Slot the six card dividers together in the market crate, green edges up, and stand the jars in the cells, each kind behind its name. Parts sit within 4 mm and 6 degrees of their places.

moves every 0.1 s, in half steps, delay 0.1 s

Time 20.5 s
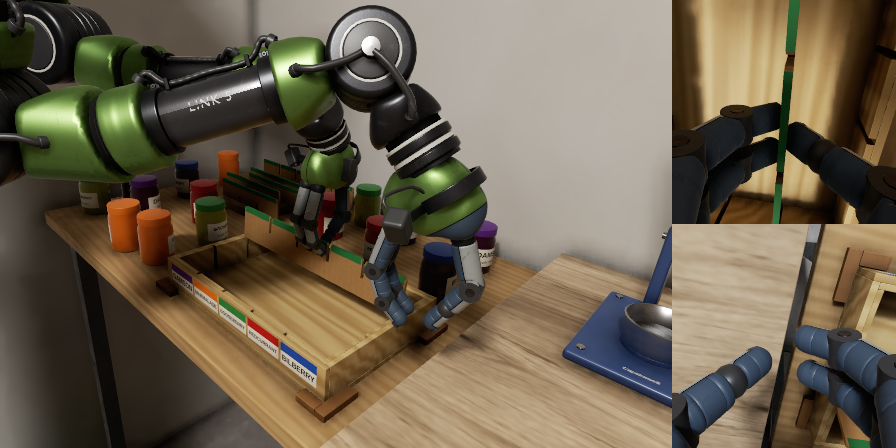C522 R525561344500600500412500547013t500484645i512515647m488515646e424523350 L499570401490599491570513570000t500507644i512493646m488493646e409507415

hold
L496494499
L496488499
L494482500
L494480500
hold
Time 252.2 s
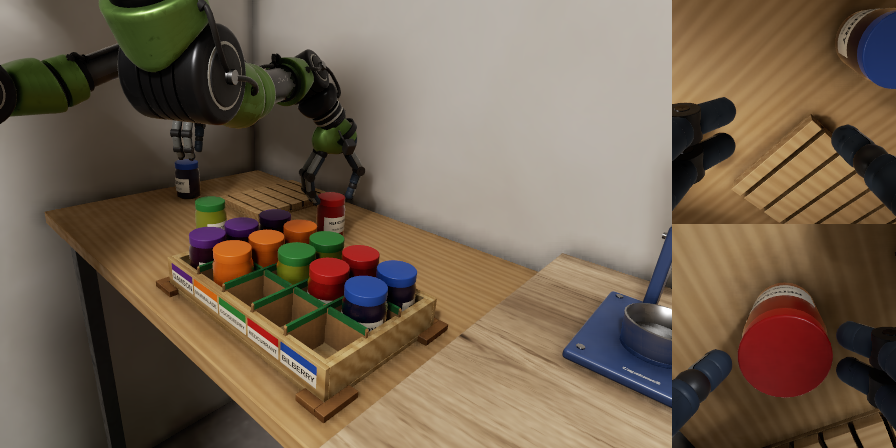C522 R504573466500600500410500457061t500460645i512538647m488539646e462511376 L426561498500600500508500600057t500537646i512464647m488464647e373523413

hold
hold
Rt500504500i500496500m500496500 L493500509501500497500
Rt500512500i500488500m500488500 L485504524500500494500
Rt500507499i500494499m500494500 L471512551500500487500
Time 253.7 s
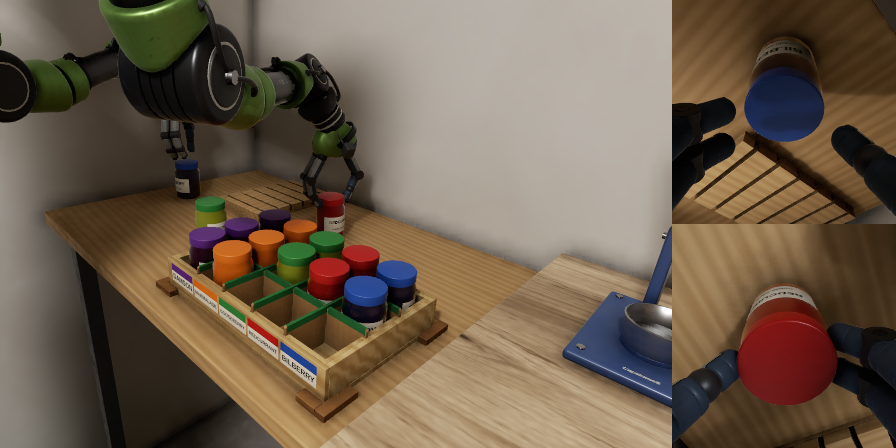C522 R504574466500600500410500457047t500468644i512532646m488532646e462511375 L415566518517599498508500600057t500537646i512464647m488464647e374522421

R498412484500506500500
R493398458500510500500
R489396429500514500500
R486400401500518500500 L501498496
R484406385498520501500
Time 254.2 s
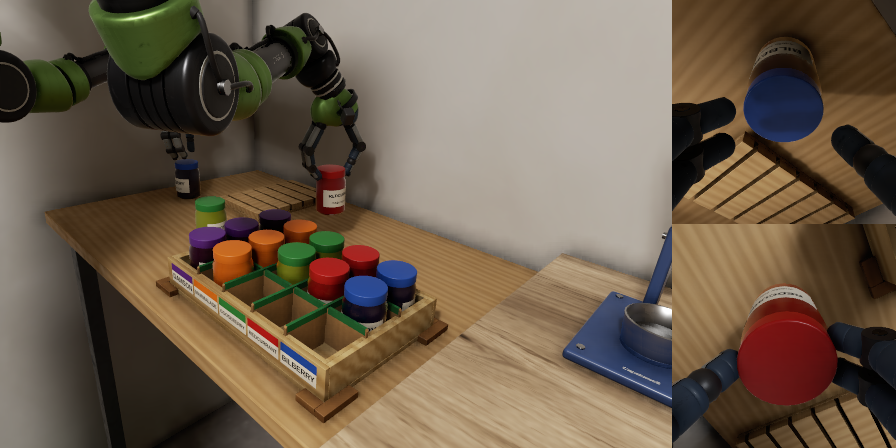C522 R503557459500600501407500462047t500468644i512532646m488532646e461513371 L415566519517599498508500600057t500537646i512464647m488464647e374522421

R483412375498522501500
R483420370498524501500
R483438364498526501500
R483460357498526501500
R481478352498528501500
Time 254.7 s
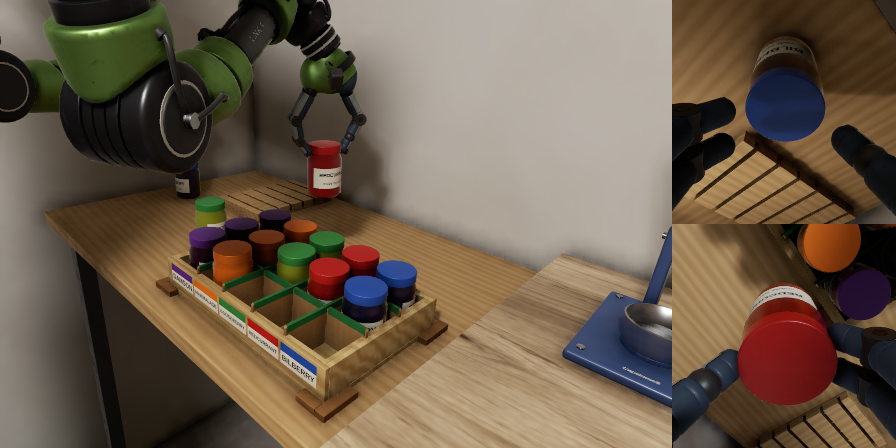C522 R500541434500600501403500478047t500468644i512532646m488532646e457519357 L415566518517599498508500600057t500537646i512464647m488464647e374522421

R479490348498528501500
R479496346498528501500
R479500346498526501500
R479500348497526499500
R480500350497524499500
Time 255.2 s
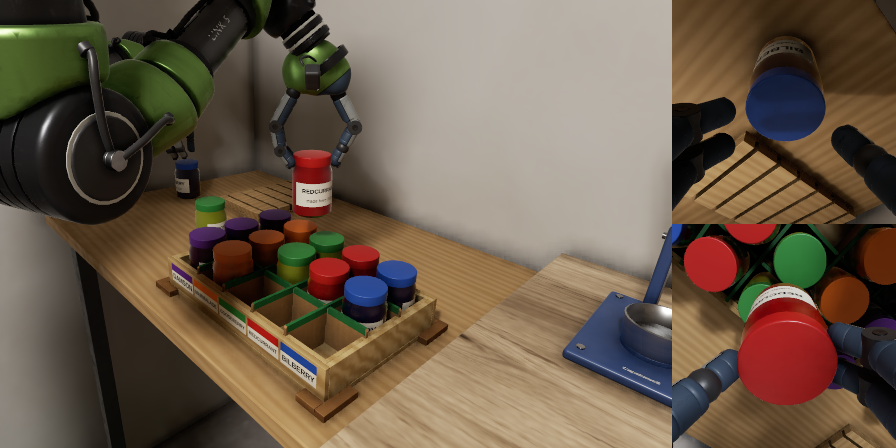C522 R496540405500600501400500496047t500468644i512532646m488532646e449523335 L415566518517599498508500600057t500537646i512464647m488464647e374522421

R480500354497524499500
R480504363500520500500
R483520389500518500500
R487542417500514500500
R493568451498512501500
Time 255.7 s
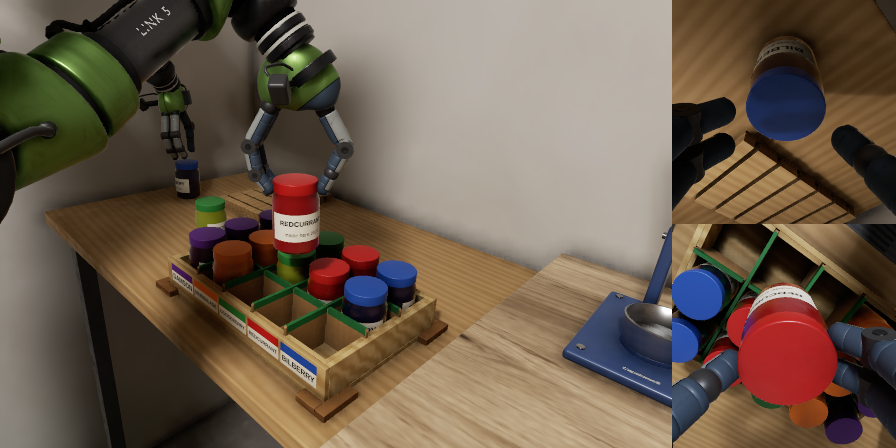C522 R492542378500600501401500511047t500468644i512532646m488532646e437521311 L415566518517599498508500600057t500537646i512464647m488464647e374522421

R496584476498510501500
R498580490
R499562496t500527491i500475493m500476493
R499536496
hold
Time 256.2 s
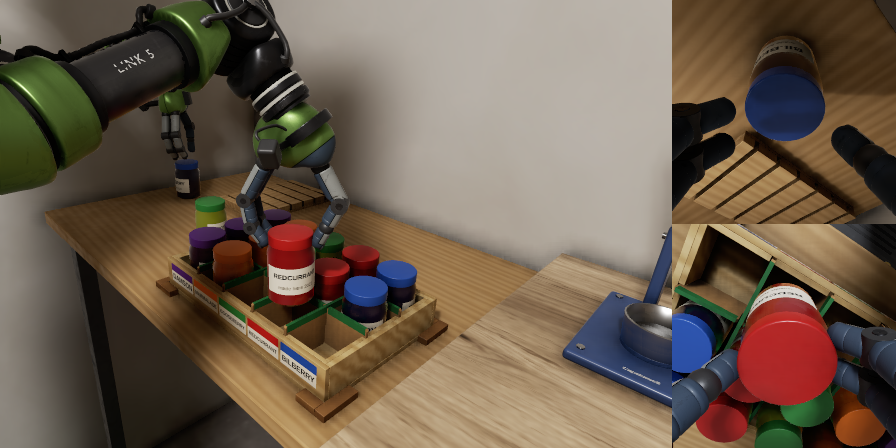C522 R491556374500600500401500516047t500468644i512532646m488532646e432518303 L416566518517599498508500600057t500537646i512464647m488464647e374522421

hold
hold
hold
R500504500 L500510500t500503500i500497500m500497500
R500512500 L500522500
R500520500 L502532499
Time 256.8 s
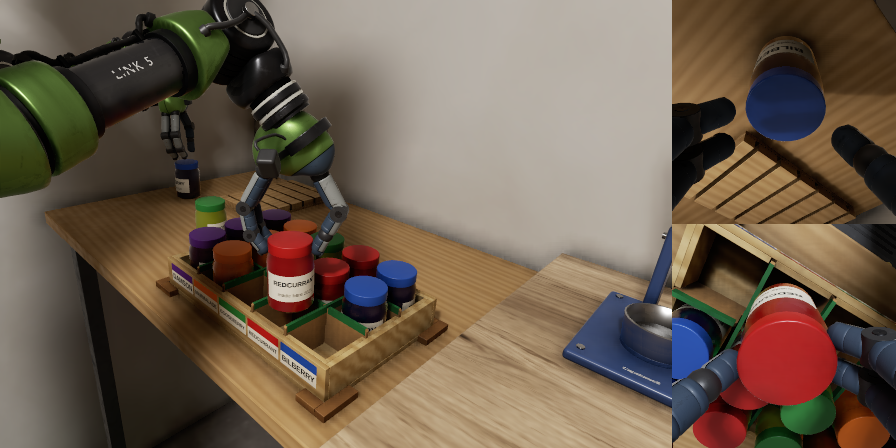C522 R491558373500600500401500516047t500468644i512532646m488532646e432517303 L416567518517599499508500600058t500538646i512463647m488463647e374522421

R499526498501500502500 L499538498m500499500
R499536498 L499536498
R499546498 L499530498
R499552498 L499518498
R499552498
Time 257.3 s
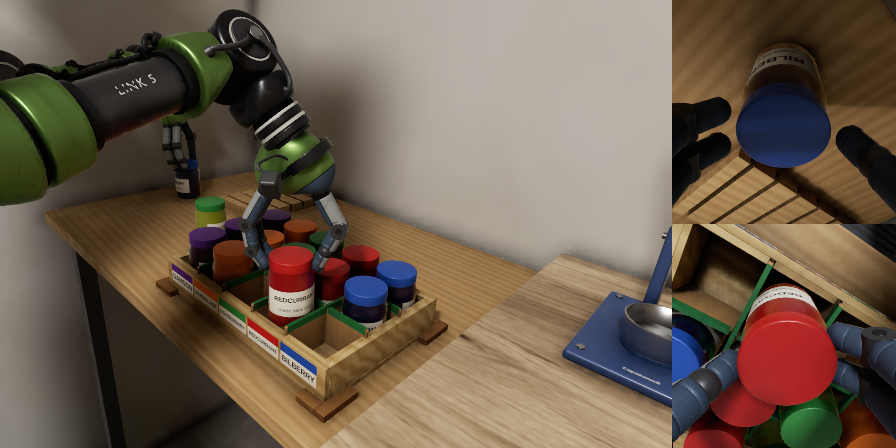C522 R492564374499600500401499516047t500468644i512532646m488532646e431517303 L416573518517599498508500600062t500540646i512461647m488461647e374522421

R499544498 L499502498
R499532498
R499518498
hold
hold
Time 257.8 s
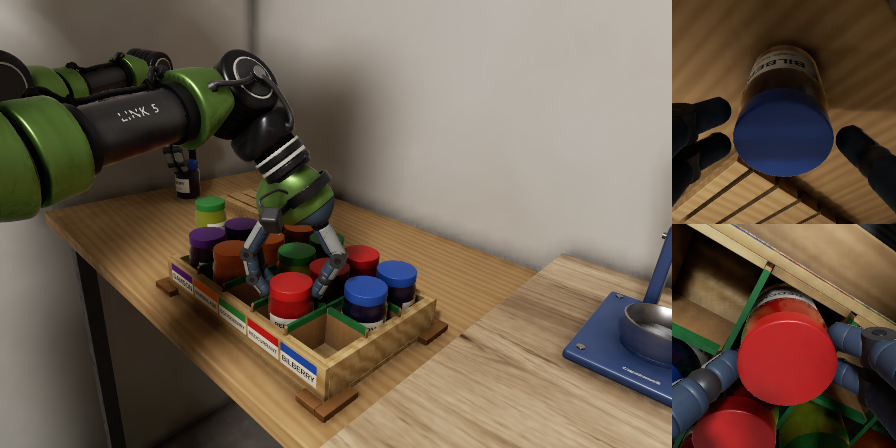C522 R492573374499600500401499516047t500468644i512532646m488532646e431517302 L416575518517599498508500600062t500540646i512461647m488461647e374522421

hold
hold
hold
L498498501
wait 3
Rt500521494i500481495m500481495 Lt500496500i500504500m500504500
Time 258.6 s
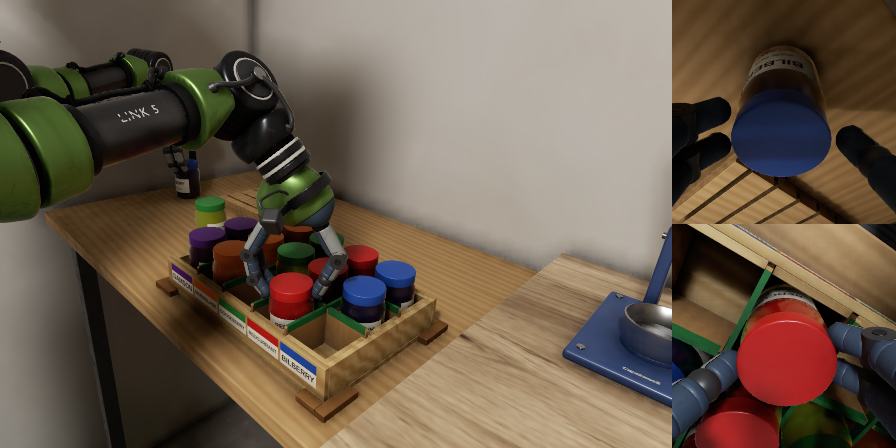C522 R492573374499600500401499516047t500468644i512532646m488532646e431517302 L416575519517599498508500600062t500540646i512461647m488461647e374522421

Rt500507499i500493499m500494499 Lt500488500i500512500m500512500
R497500499t500499500i500501500m500501500 Lt500493499i500505500m500505500
R497496499t500498500i500502500m500502500 Lt500498500i500501500m500502500
R497484499t500498500i500504500m500504500 Lt500491498i500507499m500507499
R499468498m500503500 Lt500479494i500516496m500516496
R505444496i500502500 Lt500469489i500524494m500523494
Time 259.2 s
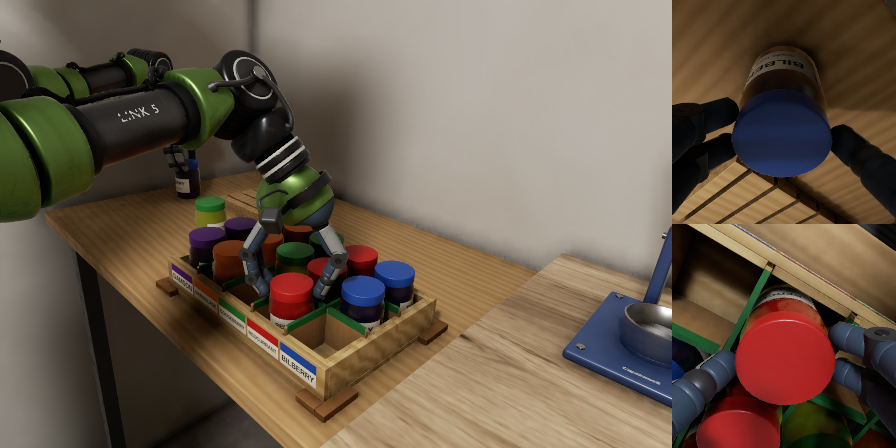C522 R492572374499600500401499516052t500465645i512534646m488534646e431517302 L416575519517599498508500600051t500534646i512466647m488467647e374522421

R514428497
R540428494t500499500 Li500525494m500524494
R568442493 L499496498i500525493m500524493
R598464484 L499482498
R618484473499500498500 L501466496
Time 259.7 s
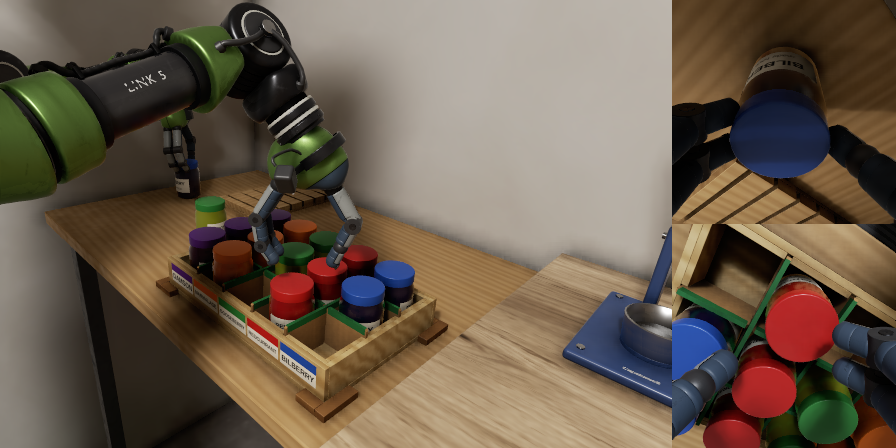C522 R497560373499600500401499516055t500464645i512536646m488536646e430518307 L416575519517599499508500600047t500531645i512467647m488468647e374522421

R624498455t500499500 L505438485502504499500
R623504439t500499501 L514420469500508500500
R613506419 L531414440500512500500
R601506402 L547420413499516498500
R585506389 L560434389499520498500
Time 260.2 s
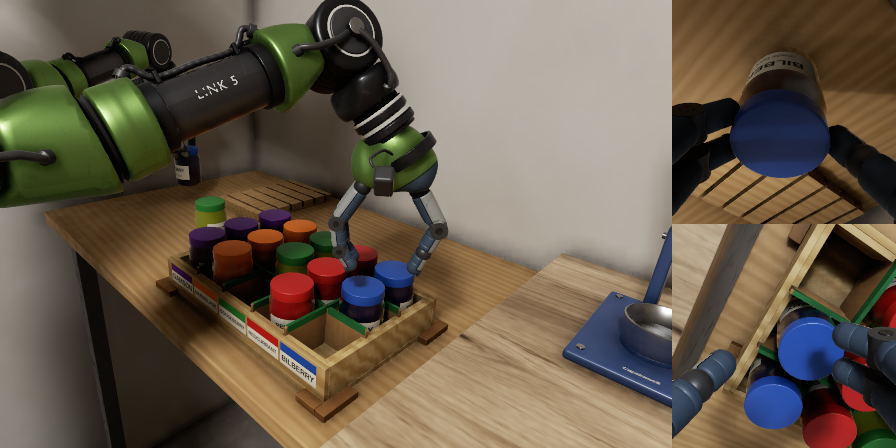C522 R520559365499600500401499516056t500463645i512536646m488536646e433522322 L418564515517599498512500599047t500531645i512467647m488468647e374523419

R570506381 L565442379500522500500
R552506386 L567448374500524500500
R537506395 L569450373500526500500
R521504418 L569452373497530499500
R513502440 L569452373497530499500
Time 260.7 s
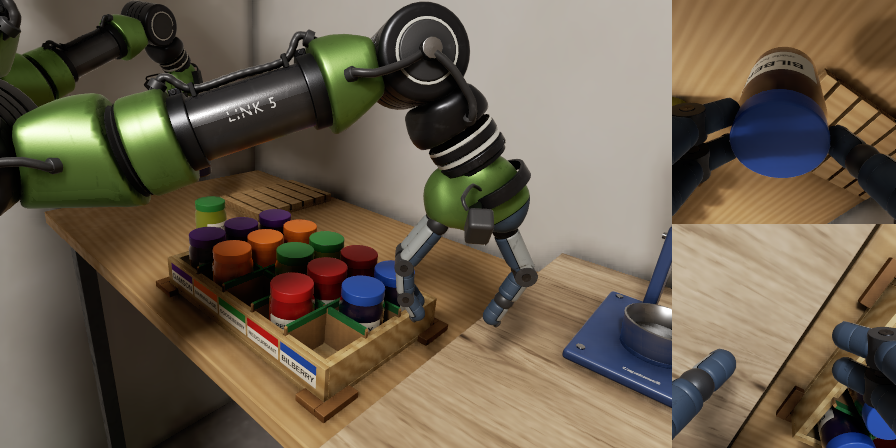C522 R535560343499600500401499516056t500463646i512536646m488536646e435522329 L431552492516599496526499596047t500531645i512467647m488468647e370523409

R505500466499500498500 L570452375497532499500
L571454372500532500500
L573462372499534498500
L572470370499534498500
L572482368497536499500
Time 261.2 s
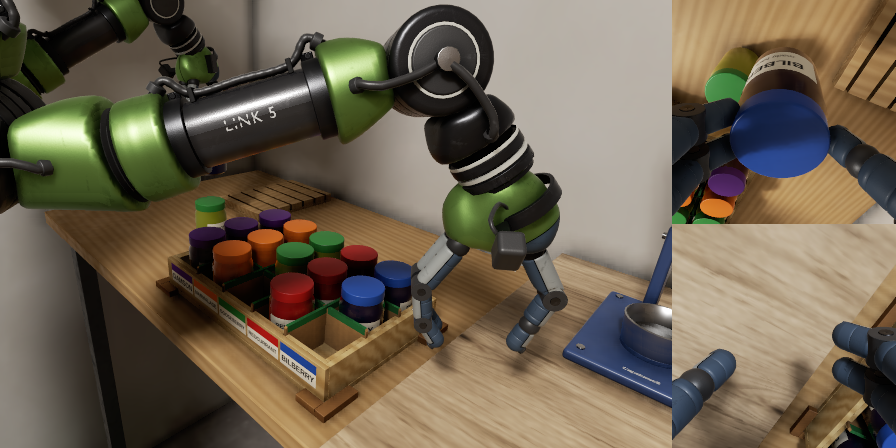C522 R536561335500600500401500516056t500463646i512536646m488536646e435522330 L445543466515599493547499588047t500531645i512467647m488468647e366523406

L573490367498536501500
L573496367498536501500
L575498367497536499500
R499500498 L575498367499536498500
L575498367499536498500
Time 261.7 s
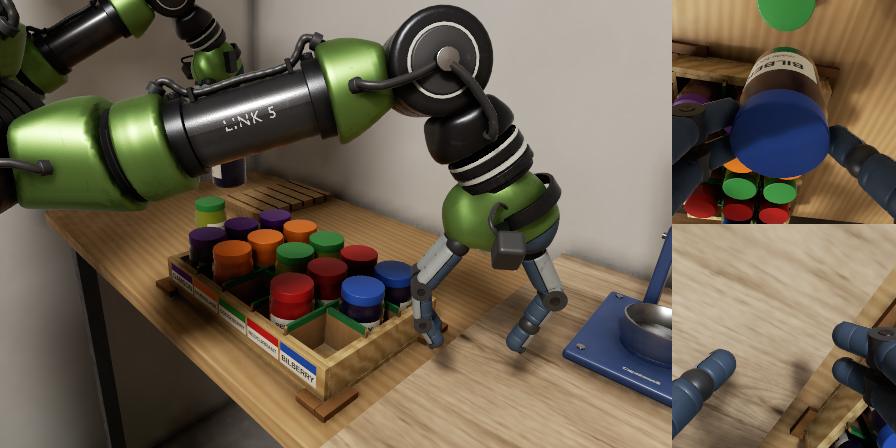C522 R536561335500600500401500516056t500463646i512536646m488536646e435522330 L460541440512599489567500574047t500531645i512467647m488468647e367523408

L575498367499536498500
R497498499 L575498367497536499500
L575498367497534499500
L575498367498534501500
L575498367500532500500
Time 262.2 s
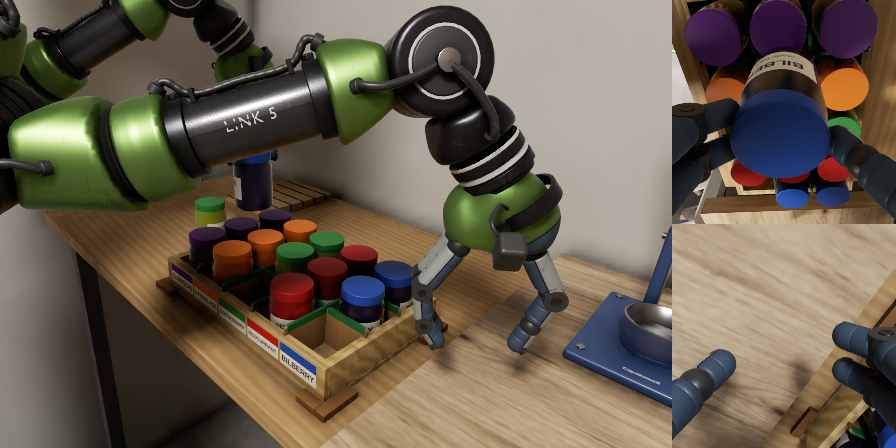C522 R537561335500600500401500516056t500463646i512536646m488536646e435522330 L475542413510599486583500556047t500531645i512467647m488468646e376523409

L575498365499532498500
L575496365499530498500
L573496367497528499500
L573496367497526499500
L571500372497524499500
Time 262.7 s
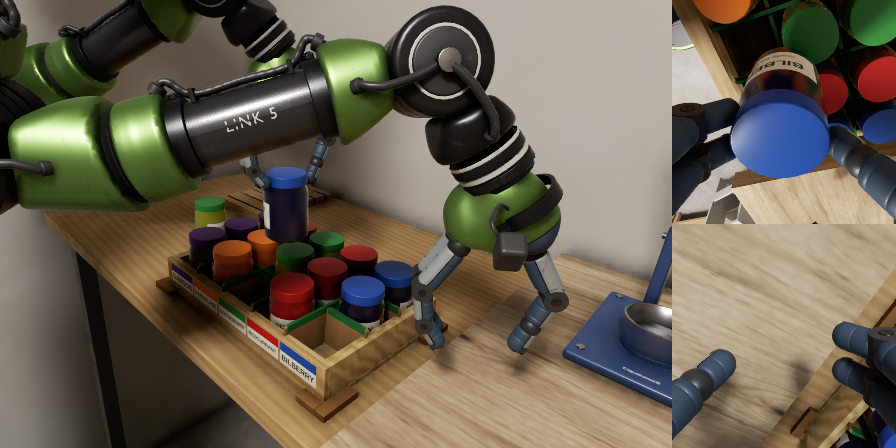C522 R537561335500600500401500516056t500463646i512536646m488536646e435522330 L490542386506599485593500537047t500531645i512467647m488468647e392520404

L563512386499522498500
L553530405499518498500
L534556435500516500500
L520576461500512500500
L507574483499510498500
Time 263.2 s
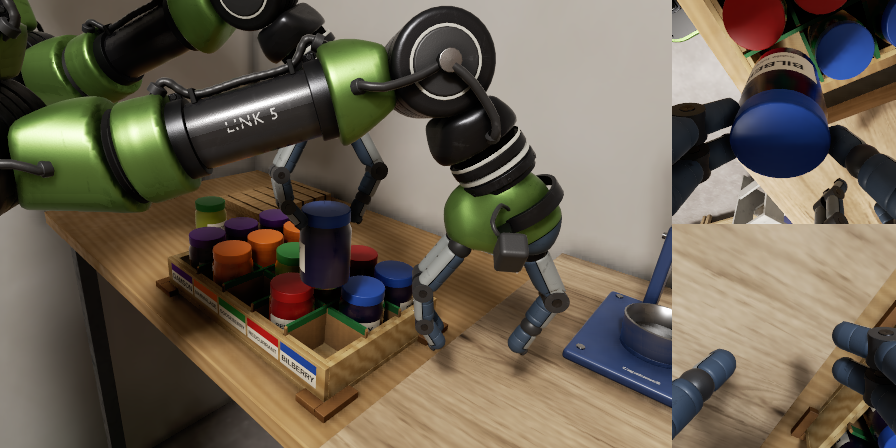C522 R537561335500600500401500516056t500463646i512536646m488536646e435522330 L502546364504599484597500523047t500531645i512467647m488468646e404516397

L501560496
L498534501
hold
L498502501500500500500
Lt500473491
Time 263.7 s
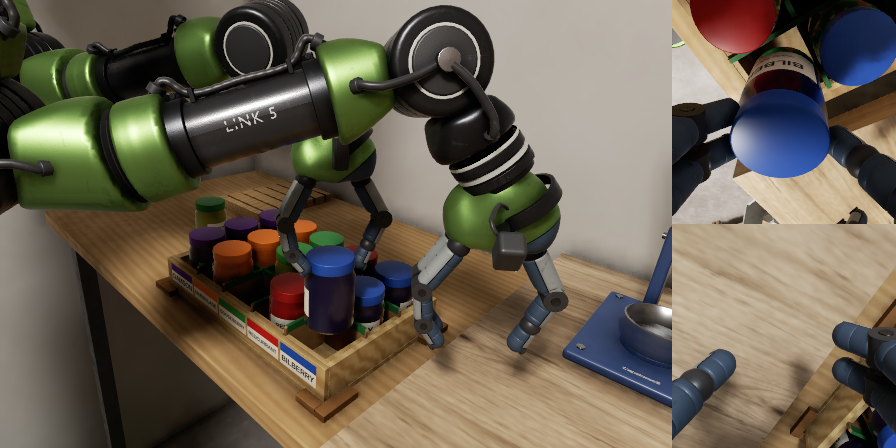C522 R536561335500600500401500516056t500463646i512536646m488536646e435522330 L503557362504599483598500518047t500531645i512467647m488468646e404516397

hold
hold
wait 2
R494498502 L496496501
hold
hold
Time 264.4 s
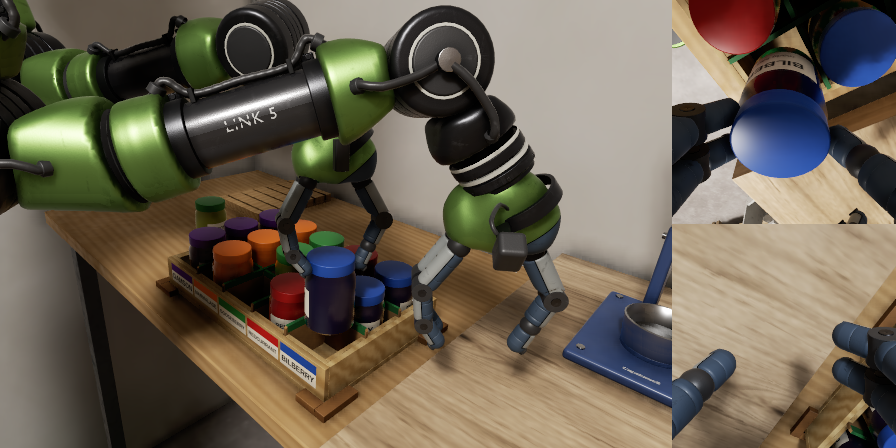C522 R536561335500600500401500516056t500463646i512536646m488536646e435522330 L504557362503599483598500518047t500531645i512467647m488468646e404516397

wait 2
L496500499
L496504499
L493508498
L493512498
L494512500
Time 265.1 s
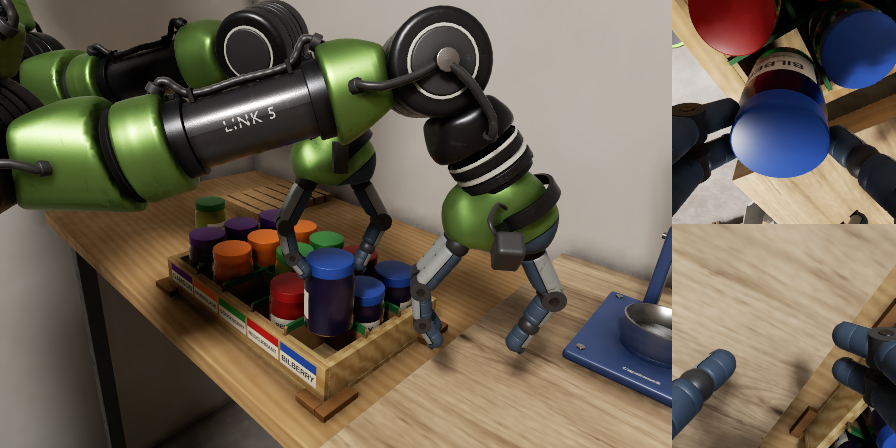C522 R536561335500600500401500516056t500463646i512536646m488536646e435522330 L503558362503599483598500518047t500531645i512467647m488468646e403516397

L496514499
L498512501
L498512501502500499500
L498512501
L496512499
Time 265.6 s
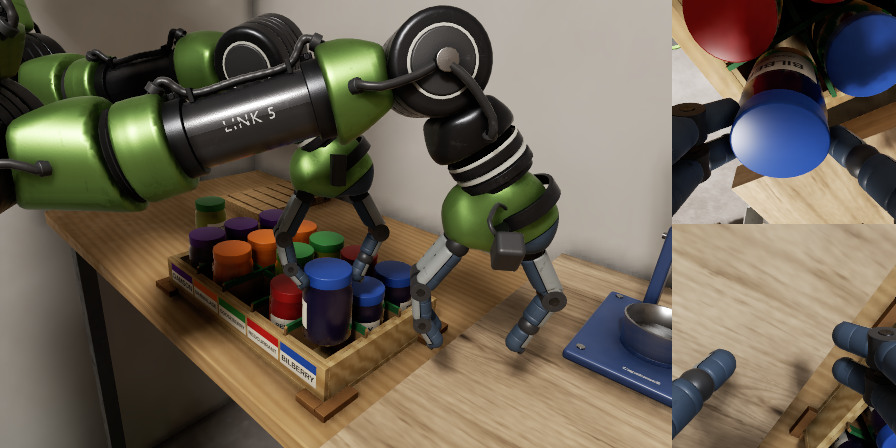C522 R536561335500600500401500516056t500463646i512536646m488536646e435522330 L503561362503599484598500518047t500531645i512467647m488468646e403516397

L496512499
L496512499
L497512499
L498512501
L498512501
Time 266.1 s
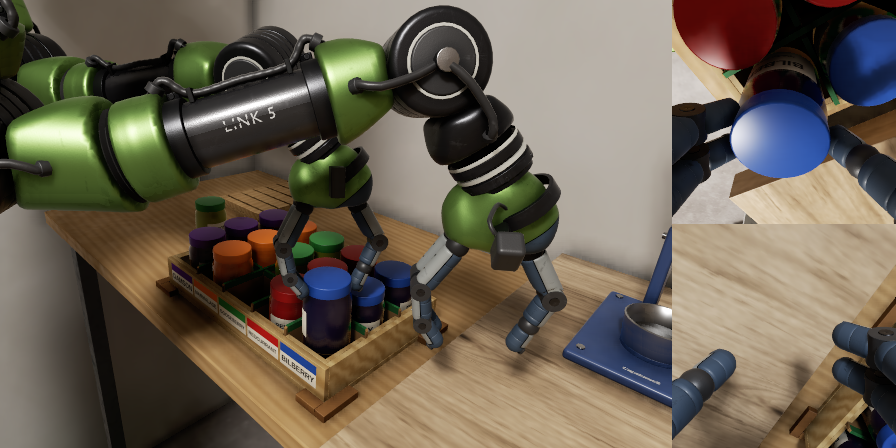C522 R536561335500600500401500516056t500463646i512536646m488536646e435522330 L503565362503599484598500518047t500531645i512467647m488468646e402516397

L498512501
L496512501
L496512499
L496512499
L497512499
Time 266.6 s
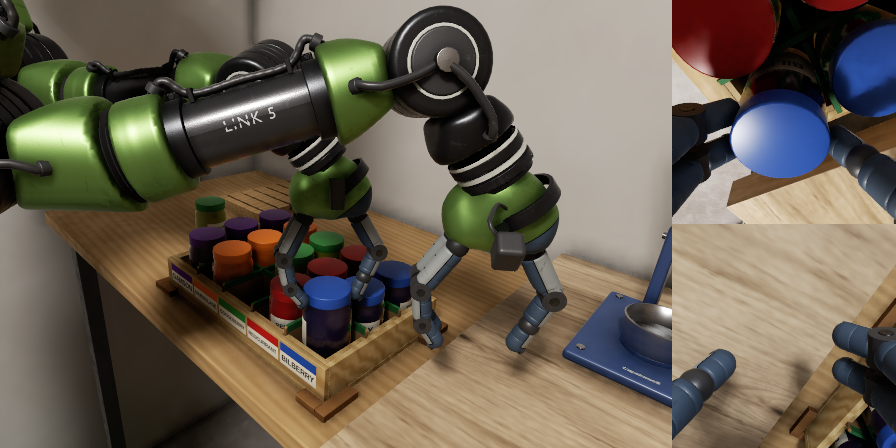C522 R536561335500600500401500516056t500463646i512536646m488536646e435522330 L503568362503599484598500518047t500531645i512467647m488468646e402516397

L498512501
L498512501
L498512501
L496512501
L496512501
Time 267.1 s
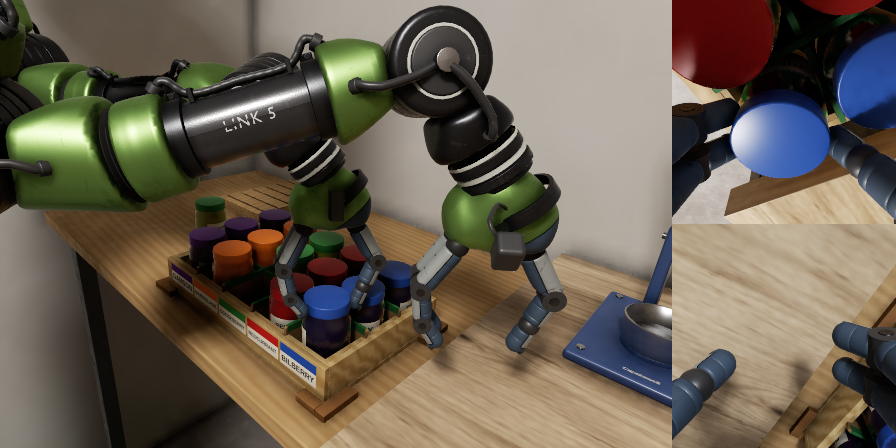C522 R536561335500600500401500516056t500463646i512536646m488536646e435522330 L503571362503599484598500518047t500531645i512467647m488468646e402516397

L496510501
L497506499
hold
hold
hold
Lt500483496i500516496m500515496
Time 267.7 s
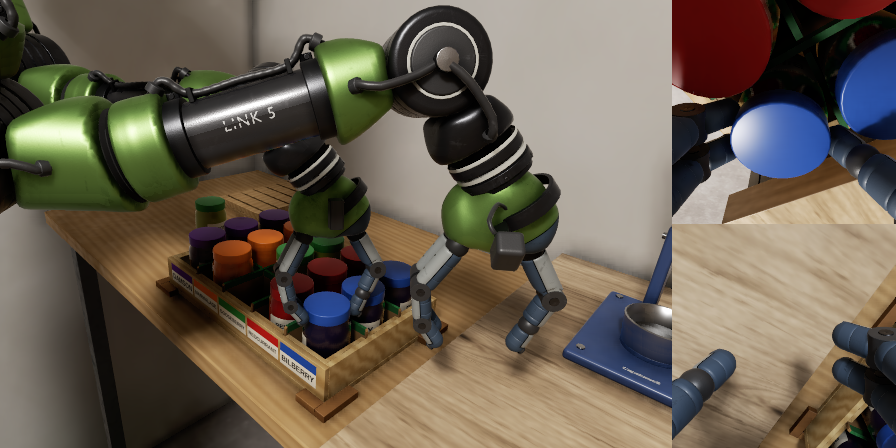C522 R536561335500600500401500516056t500463646i512536646m488536646e435522330 L503573362504599484598499518047t500531645i512467646m488468646e402516397

Lt500497500i500503500m500503500
L496498501t500501500i500499500m500499500
L496494501t500502500i500497500m500497500
L496482501t500502500i500496500m500496500
L496468501
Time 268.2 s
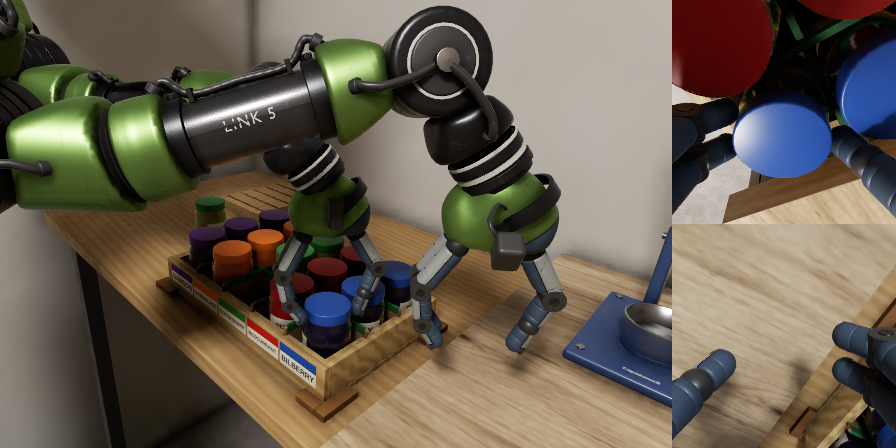C522 R536561335500600500401500516056t500463646i512536646m488536646e435522330 L503573362503599484598500518053t500535645i512465647m488466647e402516397

L490452512500498500500i500499500
L478446527500496500500t500500499
L461452557502492499500
L444464582503488501500t500501500
L430480602505482502500
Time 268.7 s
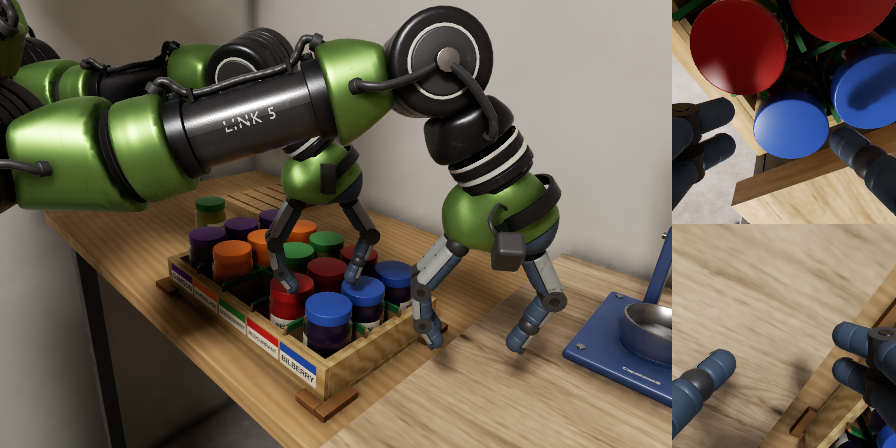C522 R536561335500600500401500516056t500463646i512536646m488536646e435522330 L500564368504599485598499521056t500536644i512463647m488464647e399518399

L424490612505478502500
L420498616507474502500t500501501
L420502616507472502500
L420504616508472504500
L420506616508470504500
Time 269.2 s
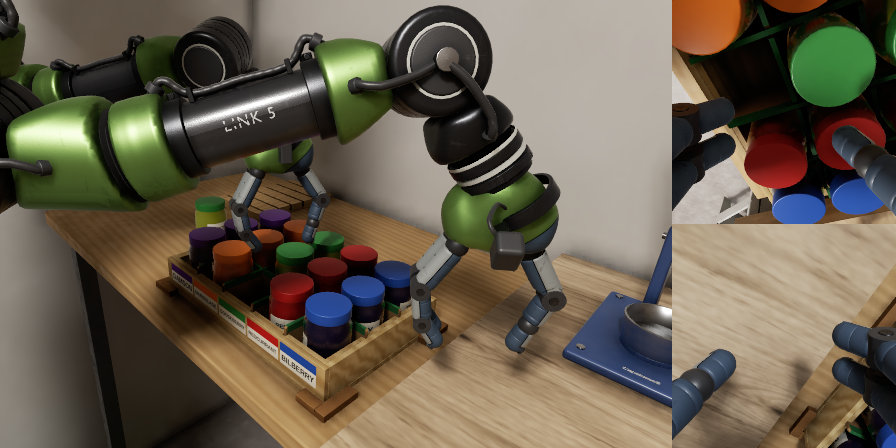C522 R536561336500600500401500516056t500463646i512536646m488536646e435522330 L485563390505599489593499537057t500538646i512463647m488464647e384522406

L421506618508470505500
L421506618508468504500
L421506618508468505500
L419506616508470505500
L420506616506470506500
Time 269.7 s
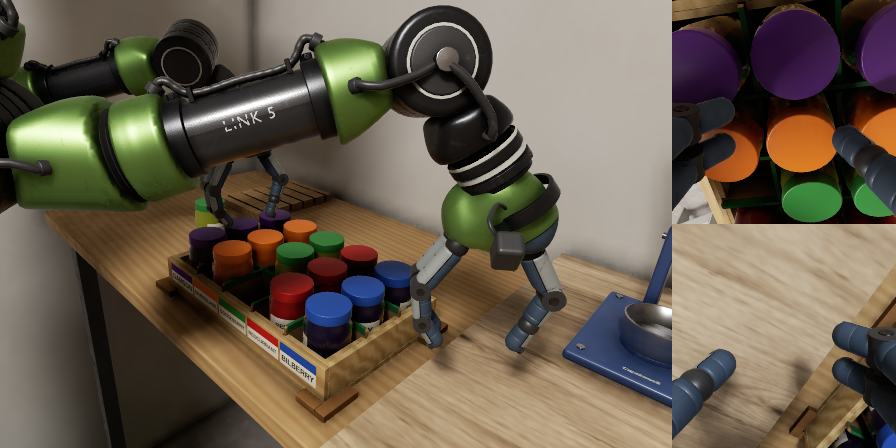C522 R536561336500600500401500516056t500463646i512536646m488536646e435522330 L470564414504600494583500556058t500538646i512463647m488464647e369523409

L420508616506472504500
L421508618506474504500
L422506615506476504500
L428506607506480504500
L438504593505484502500
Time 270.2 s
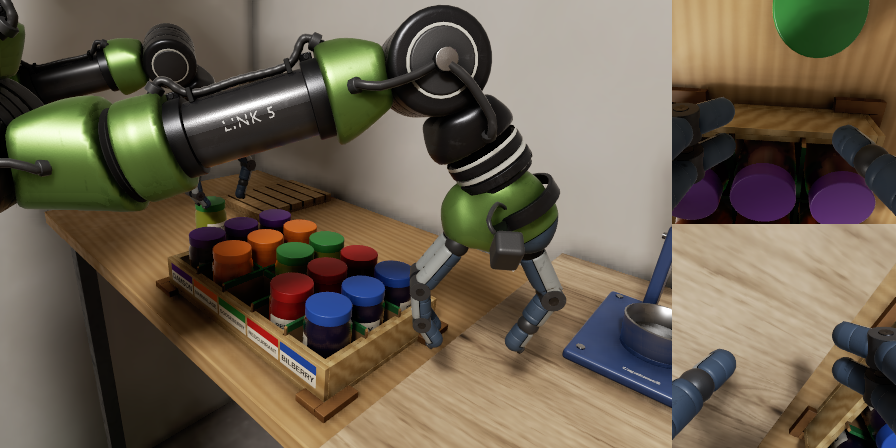C522 R536561336500600500401500516056t500463646i512536646m488536646e435522330 L454565438501600498571500570058t500538646i512463647m488464647e359523407

L451504571
L464502549503494501500
L480502526
L490500512
hold
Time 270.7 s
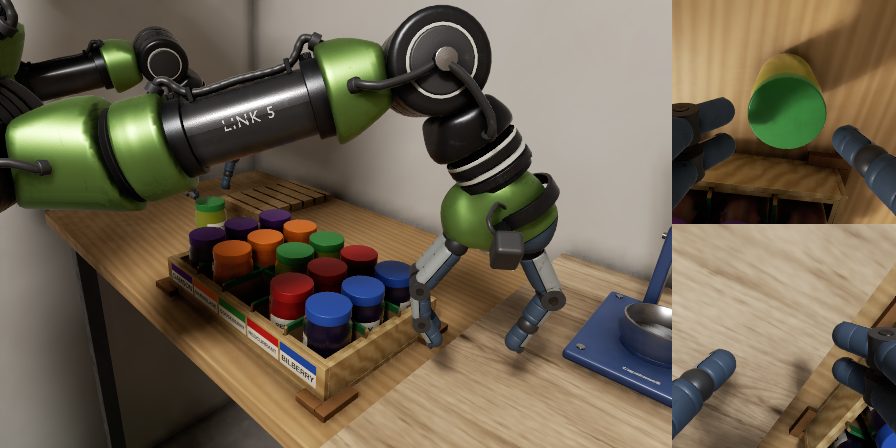C522 R536561336500600500401500516056t500463646i512536646m488536646e435522330 L446566451501600500567500574058t500538646i512463647m488464647e356522403

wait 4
L499500498
hold
hold
L501510497t500503500i500498500m500497500
L502520499
L502532499t500502500i500498500
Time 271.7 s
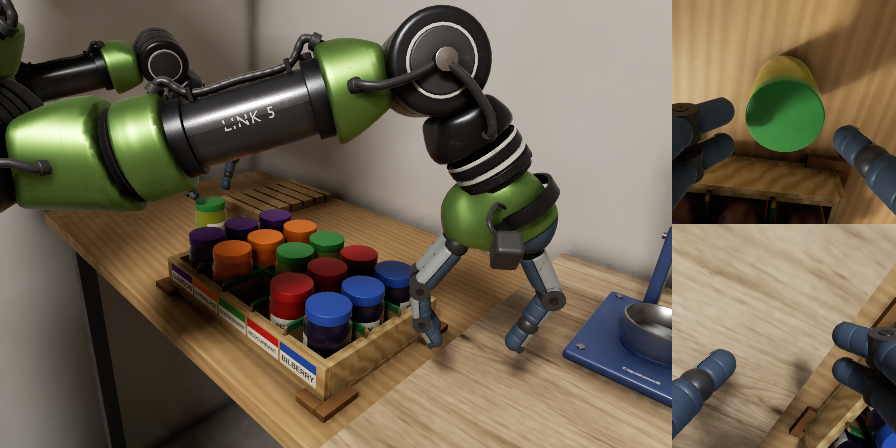C522 R536561336500600500401500516056t500463646i512536646m488536646e435522330 L447567451500600500567500574060t500539646i512463647m488463647e356522403

L500538500
L498536501
L497530499
L497518499
hold
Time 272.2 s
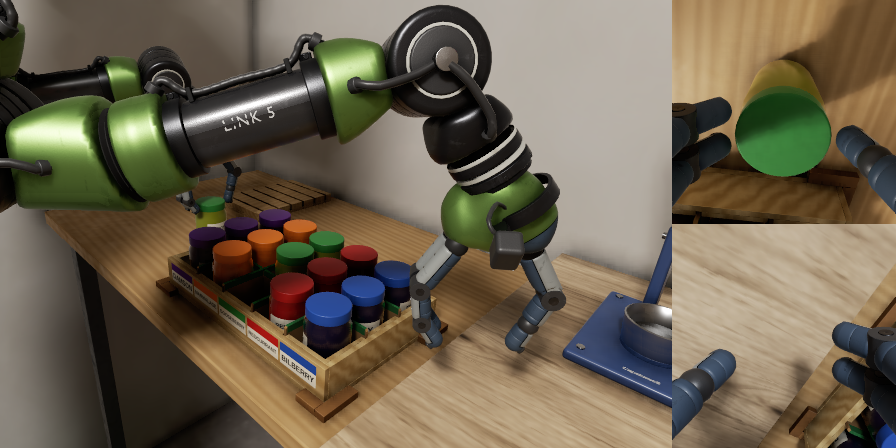C522 R536561336500600500401500516056t500463646i512536646m488536646e435522330 L447574451500600500567500574062t500540646i512462647m488461647e356522403

hold
hold
Lt500496500i500504500m500504500
Lt500488500i500512500m500512500
Lt500493499i500505500m500505500
Lt500499500
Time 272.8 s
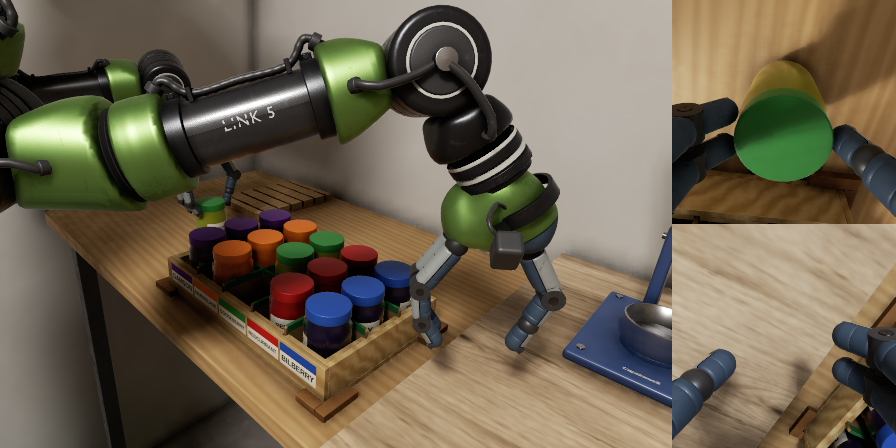C522 R536561336500600500401500516056t500463646i512536646m488536646e435522330 L447575451500600500567500574051t500534646i512467647m488467647e356522403

Lt500491498i500506499m500505499
Lt500479495i500515497m500515497
Lt500470489i500523494m500523494
Lt500471489i500524493m500523493
L497496499t500471490i500525493m500524493
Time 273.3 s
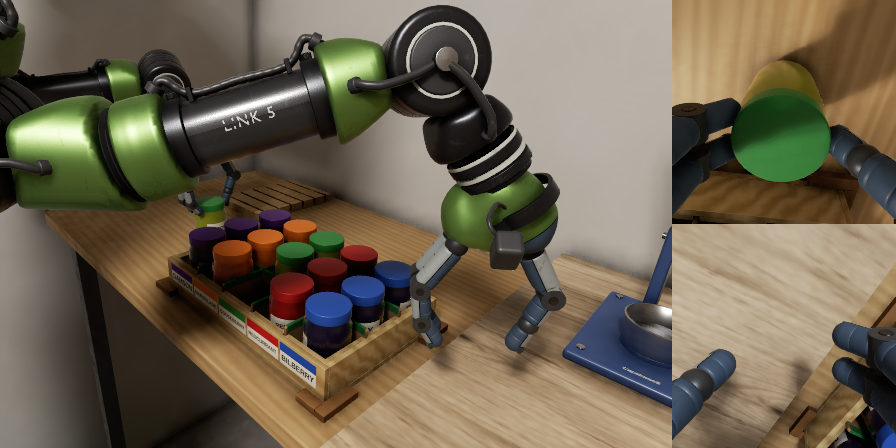C522 R536561336500600500401500516056t500463646i512536646m488536646e435522330 L447575451500600500567500574047t500531645i512467647m488468646e356522403

L497484499
L499466498500502500500
L504438492500506500500
L508412482500510500500
L516390462500514500500
